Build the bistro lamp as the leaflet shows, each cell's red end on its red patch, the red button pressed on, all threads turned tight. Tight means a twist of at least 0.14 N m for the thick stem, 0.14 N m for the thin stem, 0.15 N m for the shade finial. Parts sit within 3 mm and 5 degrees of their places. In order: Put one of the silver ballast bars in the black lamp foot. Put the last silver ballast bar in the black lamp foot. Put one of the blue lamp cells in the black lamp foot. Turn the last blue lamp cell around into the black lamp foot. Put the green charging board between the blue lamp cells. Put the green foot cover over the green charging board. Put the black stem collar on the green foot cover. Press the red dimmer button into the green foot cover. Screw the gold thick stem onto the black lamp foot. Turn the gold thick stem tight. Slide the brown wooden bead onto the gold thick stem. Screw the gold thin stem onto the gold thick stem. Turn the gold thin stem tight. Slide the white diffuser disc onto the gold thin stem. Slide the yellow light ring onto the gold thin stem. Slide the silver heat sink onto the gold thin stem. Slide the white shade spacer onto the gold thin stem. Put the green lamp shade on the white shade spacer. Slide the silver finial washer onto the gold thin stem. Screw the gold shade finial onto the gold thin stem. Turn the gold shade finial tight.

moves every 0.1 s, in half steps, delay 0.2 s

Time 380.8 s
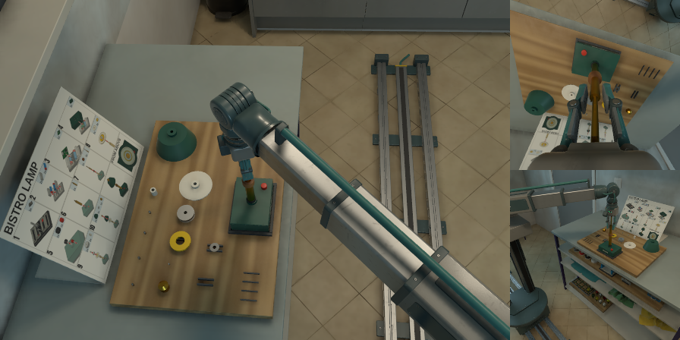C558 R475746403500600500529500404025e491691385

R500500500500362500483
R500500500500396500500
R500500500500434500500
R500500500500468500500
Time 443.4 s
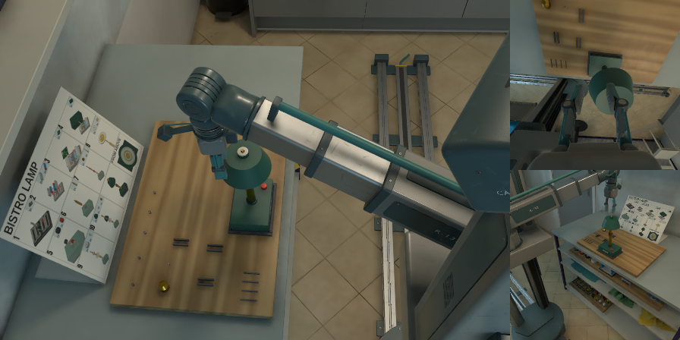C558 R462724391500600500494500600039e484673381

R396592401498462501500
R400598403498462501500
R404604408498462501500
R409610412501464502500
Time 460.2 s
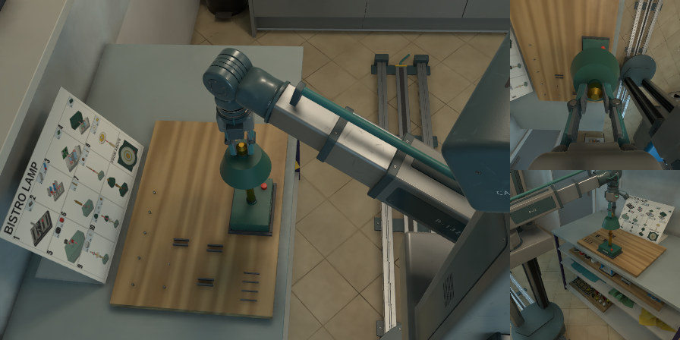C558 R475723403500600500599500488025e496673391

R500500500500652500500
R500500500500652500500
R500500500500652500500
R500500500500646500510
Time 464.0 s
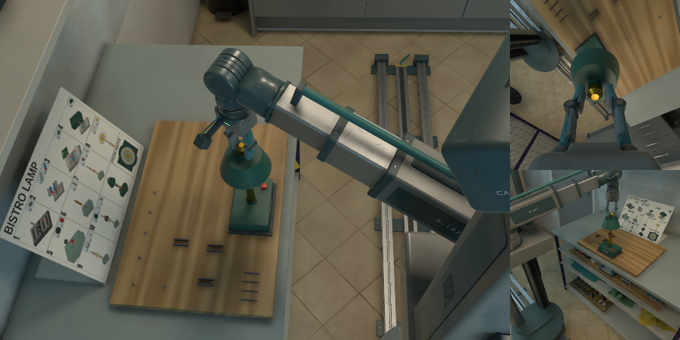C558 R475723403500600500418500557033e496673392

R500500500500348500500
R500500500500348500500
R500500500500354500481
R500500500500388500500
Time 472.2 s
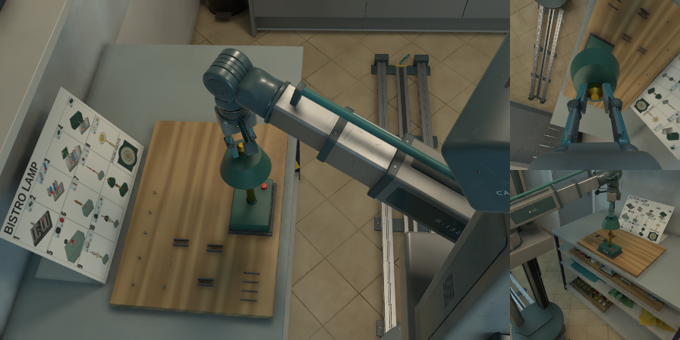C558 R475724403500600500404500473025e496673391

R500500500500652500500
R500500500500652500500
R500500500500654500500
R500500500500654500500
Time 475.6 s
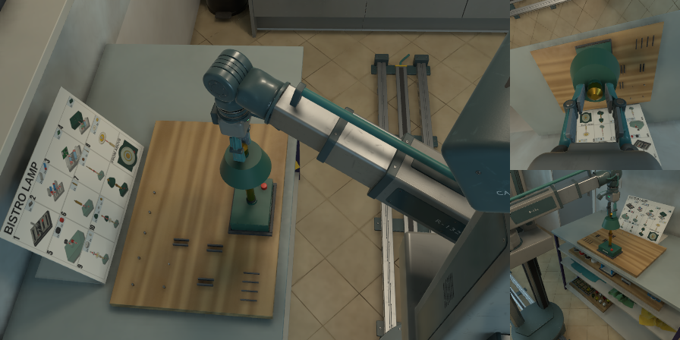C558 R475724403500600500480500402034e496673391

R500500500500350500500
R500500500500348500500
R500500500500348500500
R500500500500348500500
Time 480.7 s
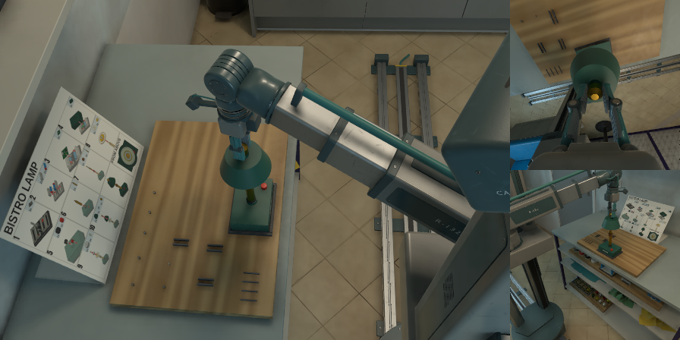C558 R475724403500600500543500590025e496673391

R500500500500652500500
R500500500500654500500
R500500500500654500500
R500500500500654500500
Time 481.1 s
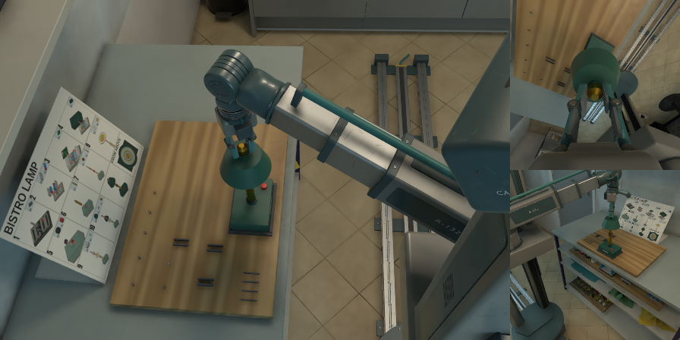C558 R475724403500600500596500530025e496673391

R500500500500652500500
R500500500498652501500
R500500500498652501500
R500500500498654501500
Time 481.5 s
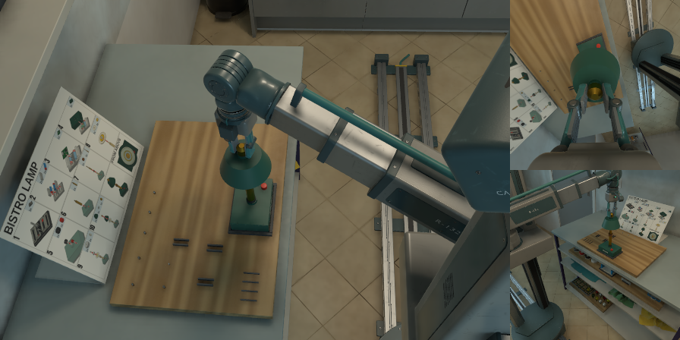C558 R475724403500600500586500449025e496674391

R500500500500654500500
R500500500500646500500
R500500500500612500500
R500500500500572500500
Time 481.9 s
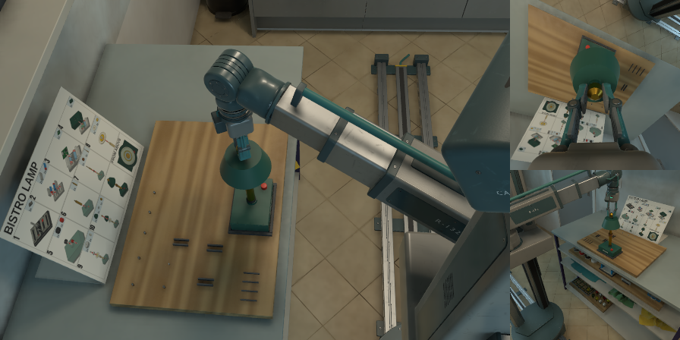C558 R475724403500600500521500402024e496674391

hold
hold
hold
hold
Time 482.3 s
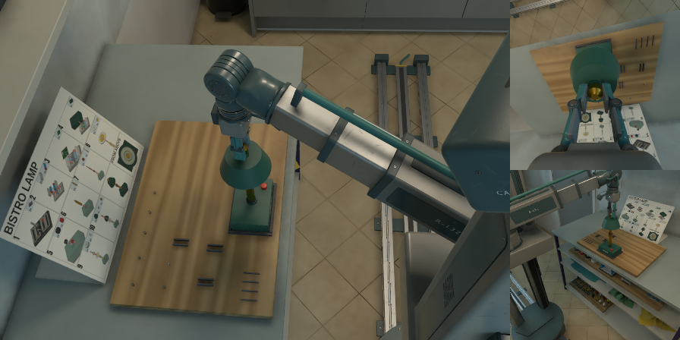C558 R475724403500600500473500404024e496674391

hold
R500500500500502500512
hold
hold
hold
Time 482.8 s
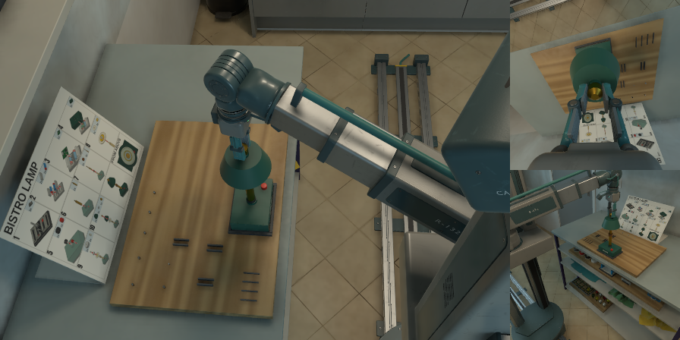C558 R475724403500600500470500404024e496674391

hold
hold
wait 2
R500482500
R500462500500500500540
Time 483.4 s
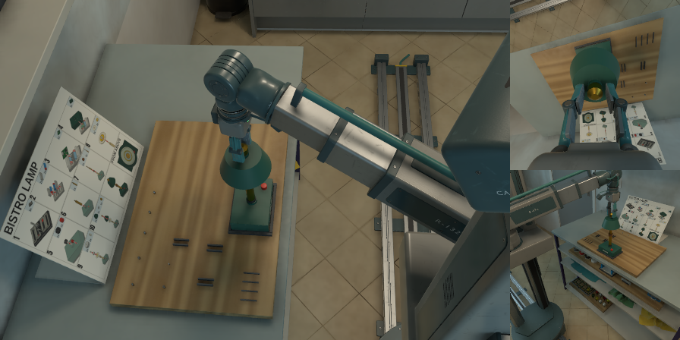C558 R475724403500600500470500405036e496674391

R500434500500500500540
R500414500500500500540
R500416500500500500540
R500430500500500500540
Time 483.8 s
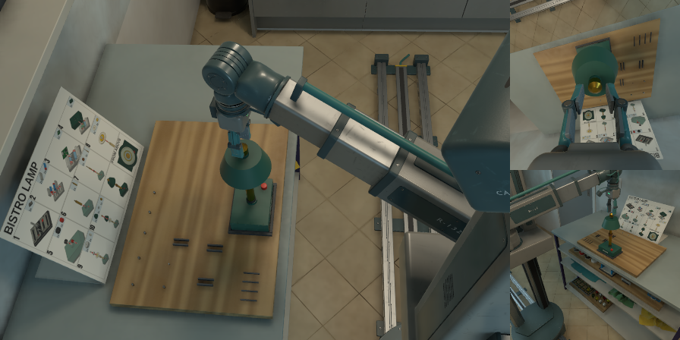C558 R475718403500600500470500405041e496670391

R500456500500500500538
hold
hold
hold
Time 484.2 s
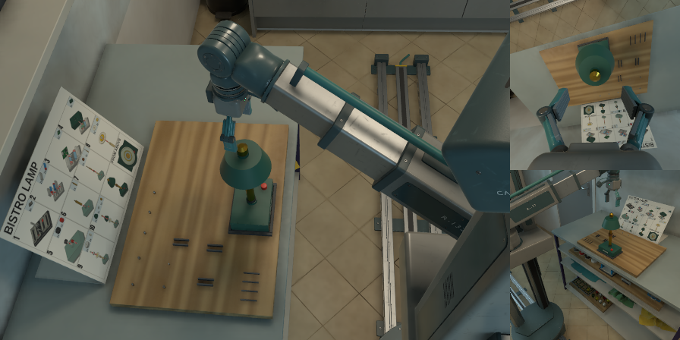C558 R475707403499600500470500405092e496659392

hold
hold
hold
hold
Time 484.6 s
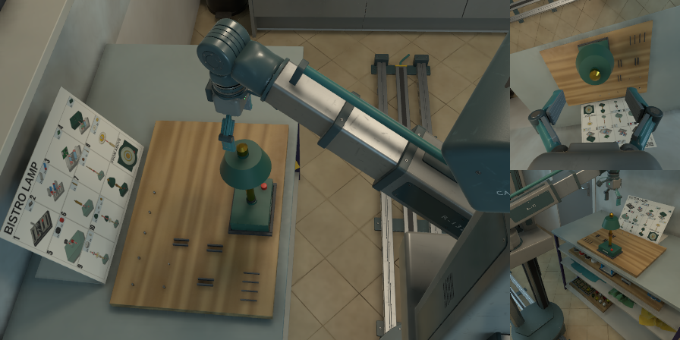C558 R475707403500600500470500405096e495659392

hold
hold
hold
hold
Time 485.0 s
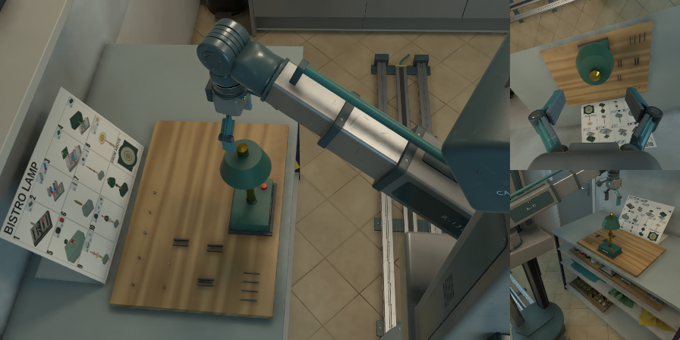C558 R475707403500600500470500405096e495659392

done
